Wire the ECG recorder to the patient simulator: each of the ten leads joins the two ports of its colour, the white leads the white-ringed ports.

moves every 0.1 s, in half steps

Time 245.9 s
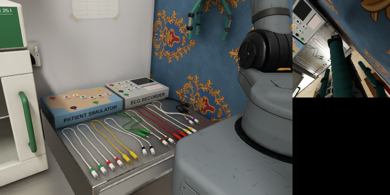C524 R555533460500600500581500559128e563462402

R500500500500500500460
R486506491499500497460
R465516479496502492460
R440528466494504487500
R421536458491504482500
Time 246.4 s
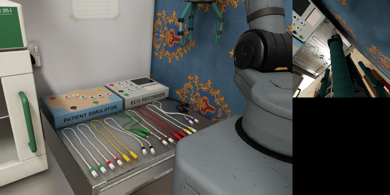C524 R546538455506600497582497557128e557462401

R415538453489504482500
R413540451489504482500
R414542449491504482460
R414540449491504482460
R414542449489506482460
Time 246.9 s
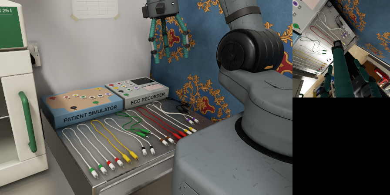C524 R522549441524596487583487554095e537465402

R413542451489506482460
R417544452491504482460
R418546450491504484460
R427542454492504487460
R443536463493504489460
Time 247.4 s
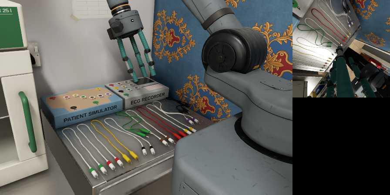C524 R500561429539589477583478552049e512476405

R465524477496502492466
R487510494
hold
hold
R500500500
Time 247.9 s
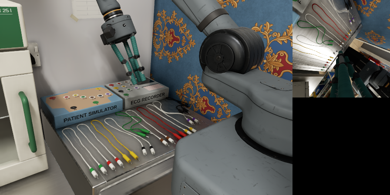C524 R497563427540588476582476551020e506479405

R498504499
R500516500e503518503
R502530501e504534501
R502542501e502542501
R498550499e499544502
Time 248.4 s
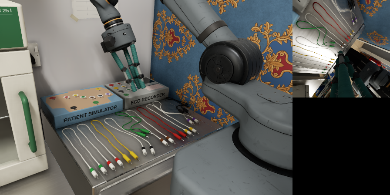C524 R497571427540588476582476552020e507485405

R498548499e499544502
R500544500e500542500
R500542500e500540500
R500540500e500540500
R500540500e500540500
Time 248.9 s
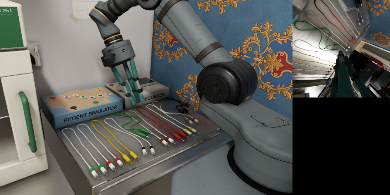C524 R497583427540588476582476551020e506497406

R500538500e500540500
R500538500e500540500
R500538500e500540500
R500534500e501538498
R500522500e501530498
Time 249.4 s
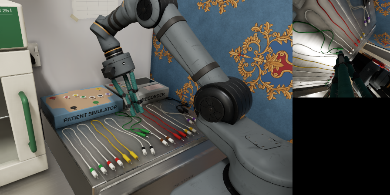C524 R497593427540588476582476552020e507508406

hold
hold
hold
hold
hold
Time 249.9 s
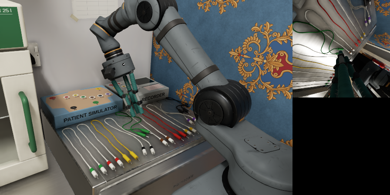C524 R497593427540588476582476552020e507510405

R510518497493500491500
R518534491488500481500
R520544492486500474500
R520544492486500474500
R517542493488500479500
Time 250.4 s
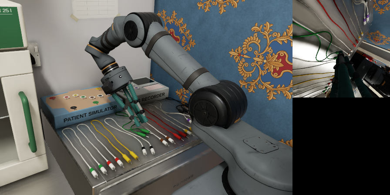C524 R502603425556576466577467555020e499522411

R512536496492500487500
R507526498496498494500
R504516499
R501508498500500500500
hold
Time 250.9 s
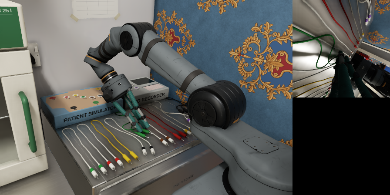C524 R503608425560572464575465556020e495529413

hold
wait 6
R501506498500500500490
R501506498500500500490
R500506500500500500490
R502504501500500500484
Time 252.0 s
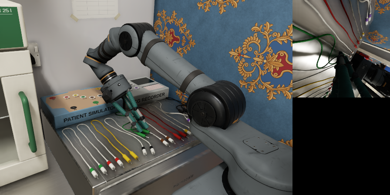C524 R503608424560572464575465556013e495529413

hold
hold
R501500503499500502500
R500490506503500510500
R497478509509500518500
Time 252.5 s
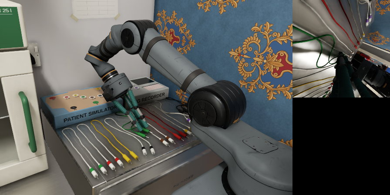C524 R503607425557575466576467556012e496527413

R495468513512498525500
R491462520515498531500
R490460528514498532500
R489458532514498532500
R488458536514498532500
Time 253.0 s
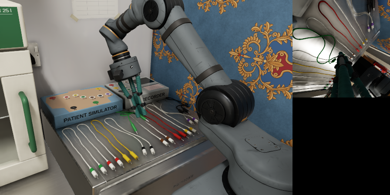C524 R500596432533592479583483554012e511509407

R486460540516496533500
R485464543516496533500
R486466546516498533500
R486468548514498532500
R485470550514498532500
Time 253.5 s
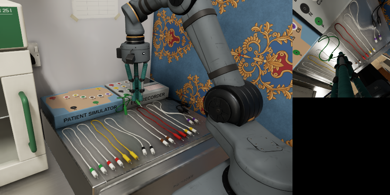C524 R496586445503600494583501555012e526499404

R484474552516498533500
R483476549516498533500
R482476551516498533500
R484482554516496533500
R483488555516496533500
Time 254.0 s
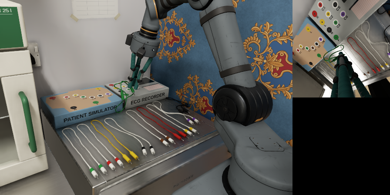C524 R492580459473596509579517559012e539496403

R484492554516498533500
R484500547515498535500
R486506542515496535500
R488510534517496536500e550514513
R491514526516498533500e549520511
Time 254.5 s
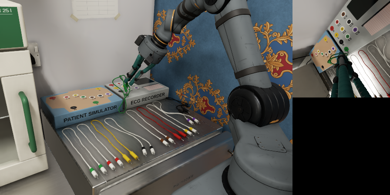C524 R488581471445581521570531564012e550497406

R494520517515498531500
R496522511512498525500
R498520506507500515500
R500516500
R499510497
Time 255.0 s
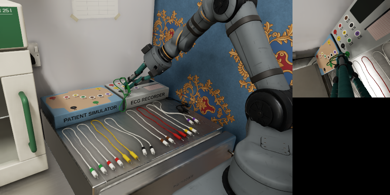C524 R488585473434570527565536567012e557503409

R499506497
hold
R500502500
hold
hold
hold
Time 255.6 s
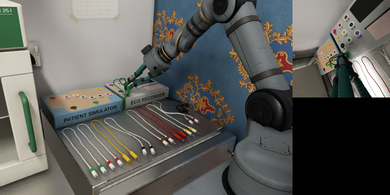C524 R487586473434570527565536567012e557503409

R499490497497500497500
R500482494495500490500
R501478485490502480500
R502476477485504471500
R504478470482504466500
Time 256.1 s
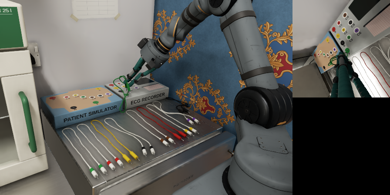C524 R488581470443579522570532564012e552498406

R509482463482504466500
R511486457482506466500
R511488455484506467500
R509492455484504467500
R510494453482504466500
